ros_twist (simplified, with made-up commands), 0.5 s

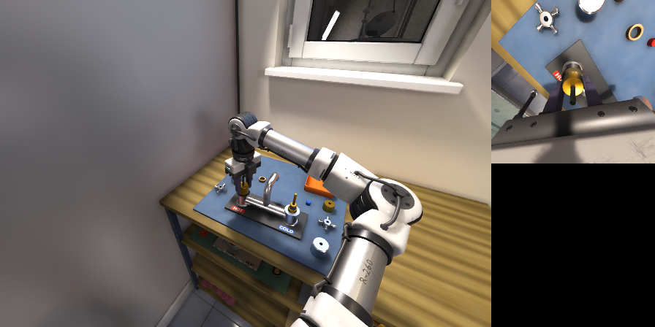R 712 146 97, 0 0 -100, 81 -59 0, 35. Base. Camera 255 22 527, 79 20 -58, 25 -97 0

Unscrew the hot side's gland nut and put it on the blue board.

twist: {linear: {x: 0.000, y: -0.001, z: 0.000}, angular: {x: 0.00, y: 0.00, z: 0.01}}
gripper: {position: 0.047}
cmd_vel: {linear: {x: 0.000, y: 0.000}, angular: {z: 0.000}}
